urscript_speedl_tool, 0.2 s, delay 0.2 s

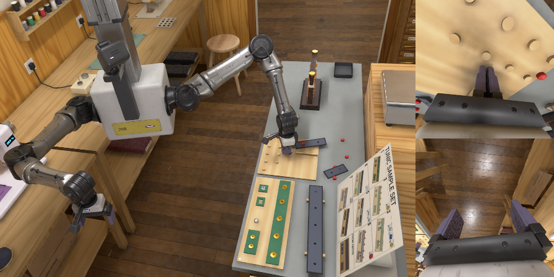R -504 1007 767, 0 100 0, -100 0 -1, 94. L 208 1216 1232, 0 100 0, -8 0 100, 3. Base. Camera 1243, -8 66 74, 99 12 0

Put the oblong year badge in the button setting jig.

speedl(in_tool([0.000, 0.000, 0.000, 0.00, 0.00, 0.00]), a=5) # right
rq_move(0) # right
speedl(in_tool([0.009, -0.011, -0.131, 0.00, -0.01, 0.04]), a=5) # left
rq_move(255) # left
set_base([0.000, 0.000, 0.00])
